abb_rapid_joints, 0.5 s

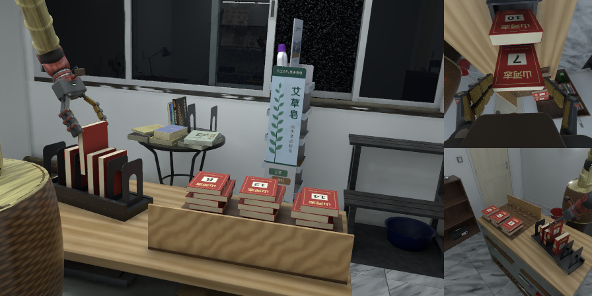R joints -16 34 24 77 -33 68 -37, 631 34 260, -14 -56 -81, 95 -30 4, 112. Torso joints 404. Base. Camera -595 -602 588, 95 15 -27, 17 -98 5
MoveAbsJ [-16.5,34.3,23.8,76.8,-32.6,68.3,-36.9], vmax, fine, tool0;
g_MoveTo 112.4;
Set_torso [403.9];
Set_base [0.0,0.0,0.0];

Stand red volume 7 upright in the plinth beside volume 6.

MoveAbsJ [-15.9,39.3,26.3,75.3,-34.4,62.9,-33.7], vmax, fine, tool0;
g_MoveTo 102.7;
Set_base [0.0,-0.2,0.0];
